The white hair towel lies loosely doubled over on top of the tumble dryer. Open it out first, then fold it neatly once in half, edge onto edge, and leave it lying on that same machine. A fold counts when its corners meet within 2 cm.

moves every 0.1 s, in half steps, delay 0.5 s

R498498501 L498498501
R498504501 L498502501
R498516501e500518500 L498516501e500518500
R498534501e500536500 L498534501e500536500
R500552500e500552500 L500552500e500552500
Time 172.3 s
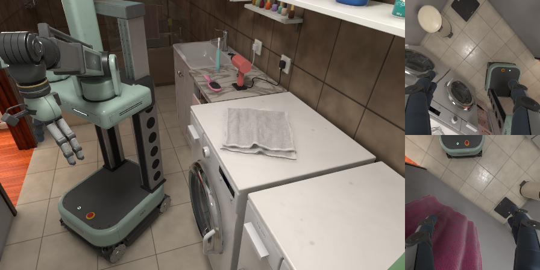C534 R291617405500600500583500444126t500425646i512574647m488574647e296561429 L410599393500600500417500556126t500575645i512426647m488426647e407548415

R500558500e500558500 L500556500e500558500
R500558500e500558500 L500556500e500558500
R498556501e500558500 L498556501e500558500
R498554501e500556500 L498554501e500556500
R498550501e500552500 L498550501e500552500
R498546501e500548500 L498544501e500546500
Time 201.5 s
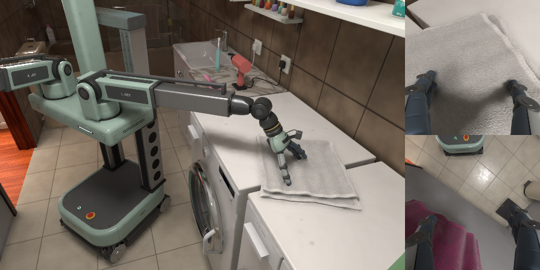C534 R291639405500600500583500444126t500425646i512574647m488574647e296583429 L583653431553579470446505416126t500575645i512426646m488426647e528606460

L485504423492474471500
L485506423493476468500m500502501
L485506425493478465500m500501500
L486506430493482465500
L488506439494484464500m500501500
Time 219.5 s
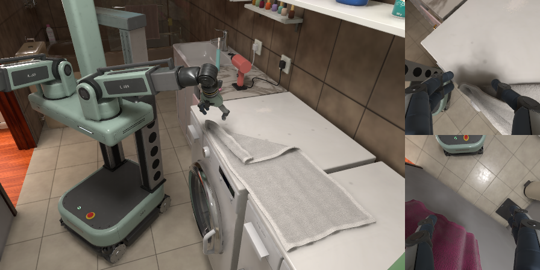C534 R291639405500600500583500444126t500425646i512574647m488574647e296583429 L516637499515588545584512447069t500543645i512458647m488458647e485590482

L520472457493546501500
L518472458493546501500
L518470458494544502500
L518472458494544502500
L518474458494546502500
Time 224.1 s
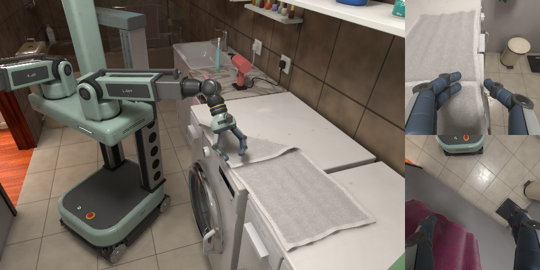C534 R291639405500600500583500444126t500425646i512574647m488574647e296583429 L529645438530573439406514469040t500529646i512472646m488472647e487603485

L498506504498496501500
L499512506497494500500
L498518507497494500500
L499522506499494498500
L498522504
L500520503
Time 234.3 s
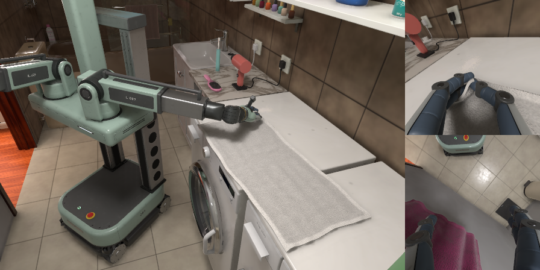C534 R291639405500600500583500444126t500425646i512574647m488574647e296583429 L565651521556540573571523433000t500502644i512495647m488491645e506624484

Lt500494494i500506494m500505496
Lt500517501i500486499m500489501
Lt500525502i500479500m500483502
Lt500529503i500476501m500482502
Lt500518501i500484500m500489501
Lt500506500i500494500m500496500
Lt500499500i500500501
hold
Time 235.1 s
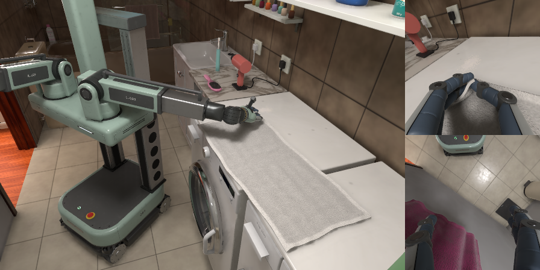C534 R291639405500600500583500444126t500425646i512574647m488574647e296583429 L565651522556540573571523433001t500507643i512491645m488487645e507625485

Li500502500
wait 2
L497486500t500502500i500498500m500499500
L497476500
L495460497
L493448491497500500500m500499500
L484438480494498502500
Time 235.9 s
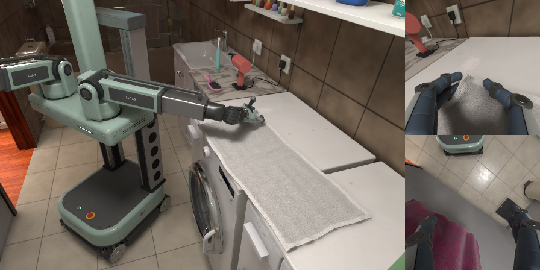C534 R291639405500600500583500444126t500425646i512574647m488574647e296583429 L565651522556540573571523433036t500527645i512474646m488473646e507625485

L473432465489498506500
L457434445483498511500
L442438426478498514500
L431444409472496517500
L425448401471496518500
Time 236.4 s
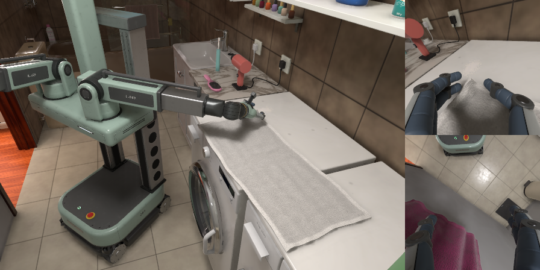C534 R291639405500600500583500444126t500425646i512574647m488574647e296583429 L564645520556540572571522433040t500529645i512472647m488472646e506620484

L423450398469496519500
L421452396468496520500
L421452396468496520500
L423454398469496519500
L429456406471496518500
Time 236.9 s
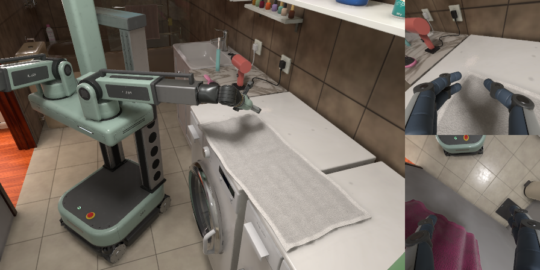C534 R291639405500600500583500444126t500425646i512574647m488574647e296583429 L554632506550555567570518431040t500529645i512472647m488472646e501603477

L436460415474496515500
L450468433479496512500
L463476453485498510500
L479486473
L490492487495500504500
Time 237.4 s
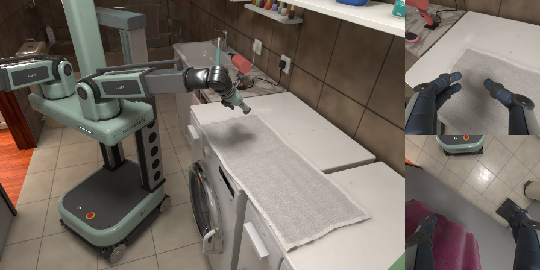C534 R291639405500600500583500444126t500425646i512574647m488574647e296583429 L537623484540575553570512430040t500529645i512472647m488472646e493585465

hold
hold
hold
L501498489500504497500
L504500476502510496500
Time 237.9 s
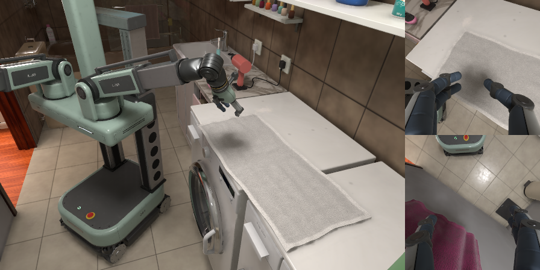C534 R291639405500600500583500444126t500425646i512574647m488574647e296583429 L529618472533584543570509429040t500529645i512472647m488472646e488575459

L511502456502518493500
L515504438504526492500
L521506420504534489500
L523508409503540488500
L526508403505542486500
L528508399505544486500
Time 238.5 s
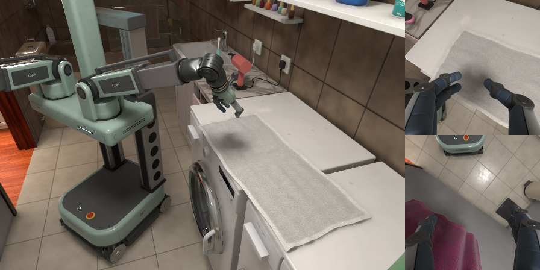C534 R291639405500600500583500444126t500425646i512574647m488574647e296583429 L529618470535584542569508428040t500529645i512472647m488472646e488575458

L528508397505544486500
L528508397505544486500
L527510398503544485500
L528510399505544483500
L528508399505546483500
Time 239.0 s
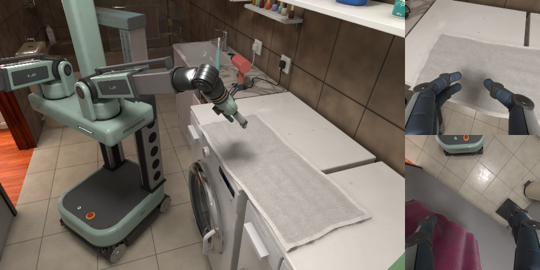C534 R291639405500600500583500444126t500425646i512574647m488574647e296583429 L534620454550579535550506414040t500529645i512472647m488472646e485579448

L528508399505546486500
L528508399505544486500
L528510399505544486500
L528514399503544485500
L525516399503544485500
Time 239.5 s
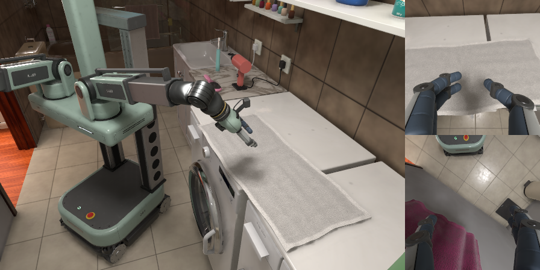C534 R291639405500600500583500444126t500425646i512574647m488574647e296583429 L541622431566572519521506402040t500529645i512472647m488472646e483584437

L521524400502542483500
L516534401501542482500
L512544405500540480500
L509552404500540480500
L506556407500540480500
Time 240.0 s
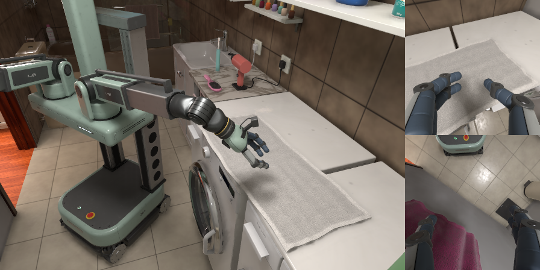C534 R291639405500600500583500444126t500425646i512574647m488574647e296583429 L548625409576565498490510401040t500529645i512472647m488472646e484590428

L506556407500538480500
L503552414498536481500
L504548424498532484500
L502538440497526487500
L501526456498518491500
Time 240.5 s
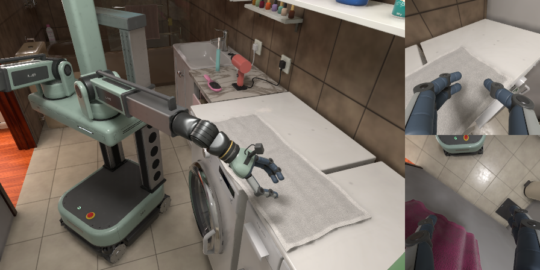C534 R291639405500600500583500444126t500425646i512574647m488574647e296583429 L552634385580554473460515410040t500529645i512472647m488472646e486605419

hold
L499502488500506497500
L499498498
hold
hold
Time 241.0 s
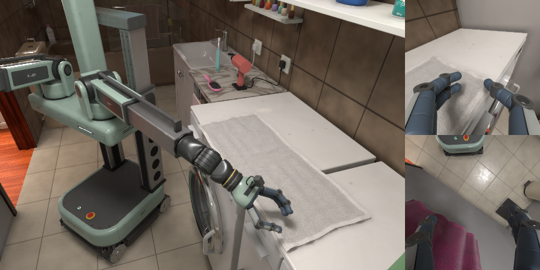C534 R291639405500600500583500444126t500425646i512574647m488574647e296583429 L553644369578544455443520420040t500529645i512472647m488472646e489616415

hold
hold
hold
hold
hold
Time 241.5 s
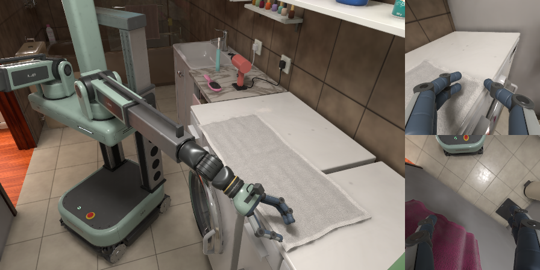C534 R291639405500600500583500444126t500425646i512574647m488574647e296583429 L553646366576542452439521423040t500529645i512472647m488472646e490619414

L500500497
L502506493499500498500
L504514489499500496500
L506520488
L506524488499502496500
L504524489498502497500
L502522493498500497500
L500518497
L499512498
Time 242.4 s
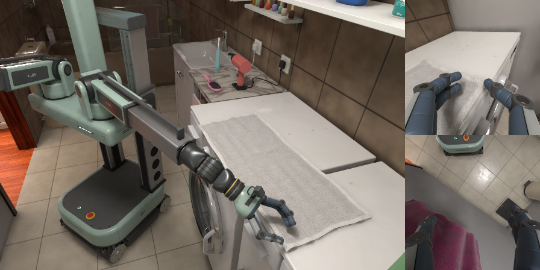C534 R291639405500600500583500444126t500425646i512574647m488574647e296583429 L554648365577541451440522423040t500529645i512472647m488472646e490621413

L498508501
hold
hold
hold
L498498501503500498500t500495500i500505500m500505500
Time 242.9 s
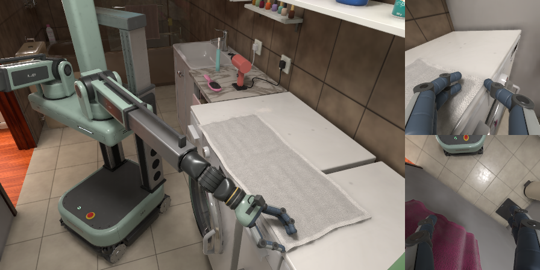C534 R291639405500600500583500444126t500425646i512574647m488574647e296583429 L555653363578539451440522423040t500529645i512472647m488472646e491626412

L498498501505500496500
L497498500506500495500i500505500
L499498498506500495500t500501500i500505500m500505500
L500498500508500494500t500501500i500505500m500505500
L500498500509500493500i500505500m500505500
L500498500509500493500i500505500m500506500
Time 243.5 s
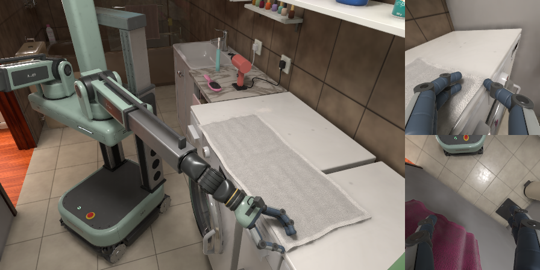C534 R291639405500600500583500444126t500425646i512574647m488574647e296583429 L555654363578539451440524423037t500527645i512474647m488473647e491628411

L499498498508500494500i500505500m500506500
Li500505500m500506500
L500500500i500505500m500506499
Li500505500m500507499
Li500505500
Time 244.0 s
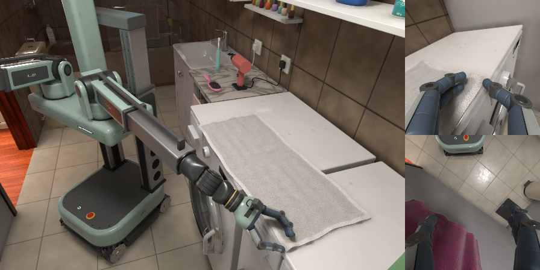C534 R291639405500600500583500444126t500425646i512574647m488574647e296583429 L555654363580538453441530425031t500527645i512481647m488478647e490628410

Li500505500m500506500
Li500505500m500506500
Li500505500m500506500
Li500505500m500507499
Li500505500m500503499
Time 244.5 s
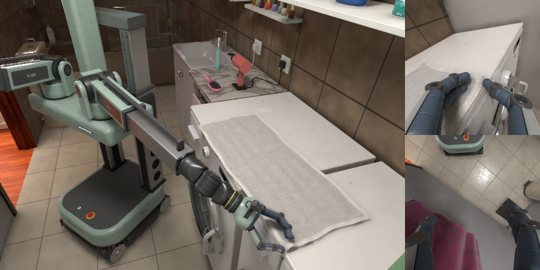C534 R291639405500600500583500444126t500425646i512574647m488574647e296583429 L555654362580538454442534426023t500527645i512489647m488485647e490628409

Li500505500
Lt500494499i500504498m500508497
hold
Lt500493498i500502498m500509497
hold
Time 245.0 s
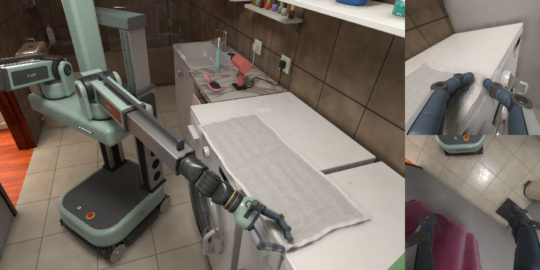C534 R291639405500600500583500444126t500425646i512574647m488574647e296583429 L555654363580538454442534426020t500528646i512495647m488487648e490628410

hold
L500496503t500495499
L501490504497500502500
L501480507494500505500
L501468512492498509500
L500458513490498510500t500496499i500501500m500504499
L497454512490498510500t500496499i500502499m500504499
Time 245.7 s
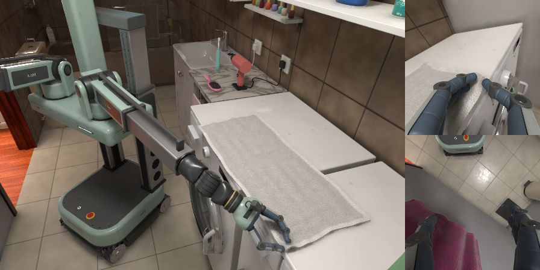C534 R291639405500600500583500444126t500425646i512574647m488574647e296583429 L555654362580538454442534426015t500526645i512500645m488489647e489628409

L497460512491500507500t500496499i500503499m500504499
L497468510494500505500t500495499i500504499m500504499
L498478507495500504500t500495499i500504499m500504499
Lt500495499i500504499m500505499
Lt500494498i500505498m500506498
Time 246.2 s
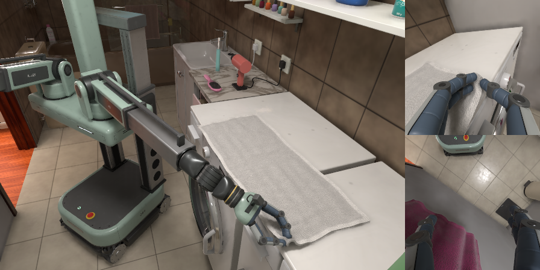C534 R291639405500600500583500444126t500425646i512574647m488574647e296583429 L555650364579539453441529425007t500521644i512500645m488495645e490624411

Lt500494498m500507497
Lt500493498i500504499m500507497
L497496500t500492497i500504498m500508496
Lt500491497i500504498m500509496
Lt500490497i500505498m500510496
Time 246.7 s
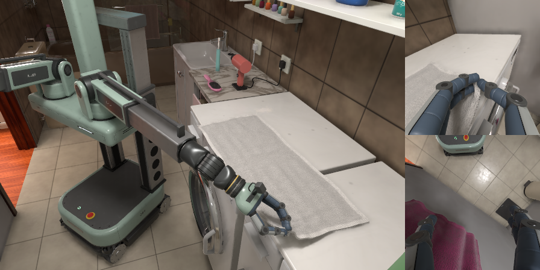C534 R291639405500600500583500444126t500425646i512574647m488574647e296583429 L555644366577541451440522423000t500516643i512504644m488498645e491619414

hold
L497496500t500490496
Lm500511495
Lt500489495i500504497
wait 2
L498490504501496502500
L497480510502490503500
L495466517502482506500
L493452523503474508500
L490438533503468510500t500490496
L489428541503464510500
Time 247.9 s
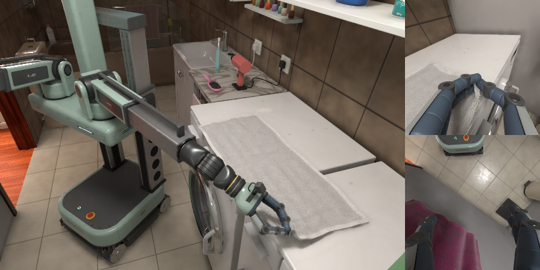C534 R291639405500600500583500444126t500425646i512574647m488574647e296583429 L555644365577541451440522423000t500514644i512507643m488499646e490618414

L483416554504460512500
L481408563503458513500
L476404577503458513500t500488495i500506497m500513494
L472404588503460513500t500485493i500508495m500515492
L468408599503460513500t500482491i500510494m500518490
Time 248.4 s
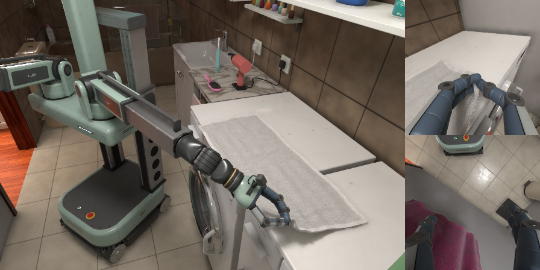C534 R291639405500600500583500444126t500425646i512574647m488574647e296583429 L554638369581545463450521416000t500514644i512507643m488499646e488611411

L466414606500462513500t500479489i500512492m500520488
L463424612500462513500t500477487i500514491m500522487
L462434616500462513500t500476486i500515490m500523486
L459444623500462513500m500524485
L459452626499462511500t500476486i500515490
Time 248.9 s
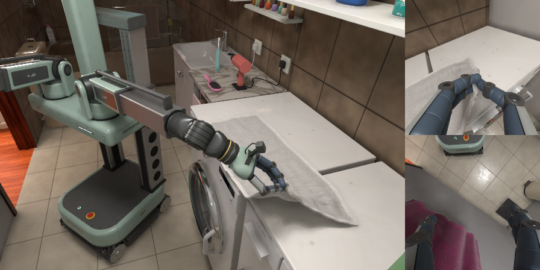C534 R291639405500600500583500444126t500425646i512574647m488574647e296583429 L550618386583554490476520405000t500514643i512507643m488499646e482587411

L456462629499464511500
L456470629497464512500
L455480631496464511500
L454490633496464511500
L453500631496464511500
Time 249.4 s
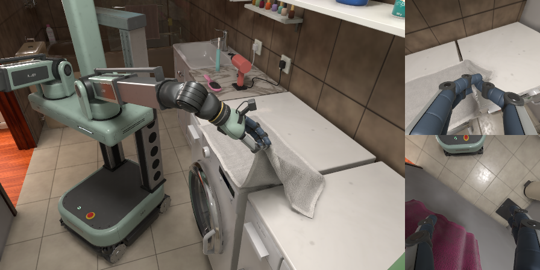C534 R291639405500600500583500444126t500425646i512574647m488574647e296583429 L542604410578562512501518402000t500512643i512509642m488499646e478572422

L453508631496464511500
L454518630496464511500
L453528628494462512500
L455538624493462511500
L455548621493462511500
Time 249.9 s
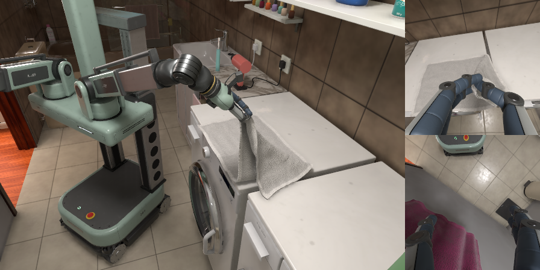C534 R291639405500600500583500444126t500425646i512574647m488574647e296583429 L532599438567568529525516405000t500512643i512509642m488499646e475567439

L456558616492462509500
L457568610490462510500t500478488i500513491m500523486
L460578602490460510500
L463586595490460510500t500476486i500515490m500524485
L466590583491460507500
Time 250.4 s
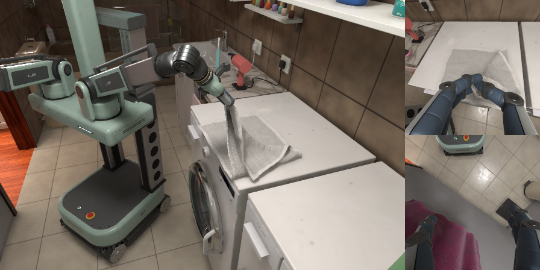C534 R291639405500600500583500444126t500425646i512574647m488574647e296583429 L523604463553574541546515413000t500512642i512509642m488499646e473569453

L471592571489460506500
L476586554489462506500
L481576540491468505500
L485558527492474503500
L491542517494482502500t500479488i500513491m500523486
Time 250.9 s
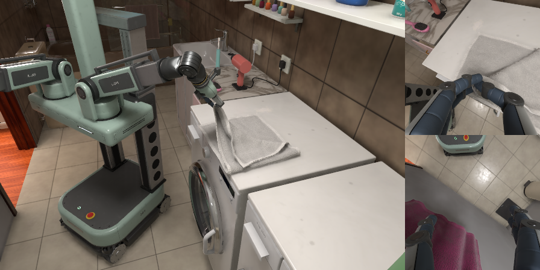C534 R291639405500600500583500444126t500425646i512574647m488574647e296583429 L514622488533581548570514430000t500511642i512509642m488499646e474582473

L495524509t500484492i500509494m500519489
Lt500490496i500505498m500514493
L497500500500498500500t500493497i500502498m500512494
Li500503498
Lt500492497
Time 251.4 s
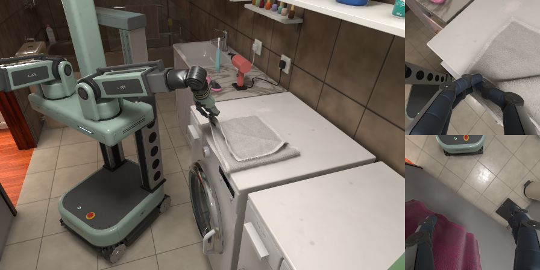C534 R291639405500600500583500444126t500425646i512574647m488574647e296583429 L509638498519585549584512446000t500511642i512509642m488499646e476592479

L498498501
hold
hold
L498500501
hold
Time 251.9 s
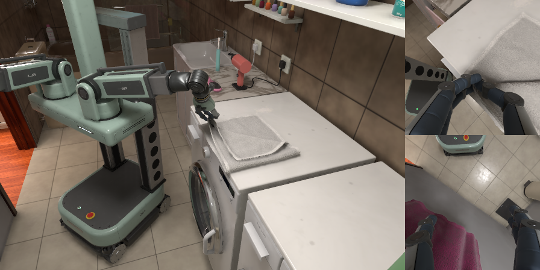C534 R291639405500600500583500444126t500425646i512574647m488574647e296583429 L509641499516586549586512450000t500512643i512507643m488499647e477594480

hold
L500498500
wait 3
L497500505498500501500
L495506507498498501500
L491512512497496502500
L490518513497496502500
L490524516496494501500
